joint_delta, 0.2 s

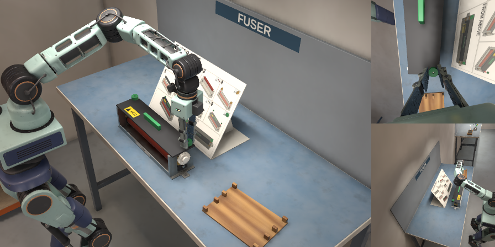R joints 2 68 -81 87 67 84 166, 419 -388 128, 0 1 -100, 95 31 0, 26. Torso joints 389. Base. Camera -201 -1255 1013, 46 65 -61, 81 -59 -2

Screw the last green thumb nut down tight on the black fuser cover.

R504503499494499499510492 B500500500
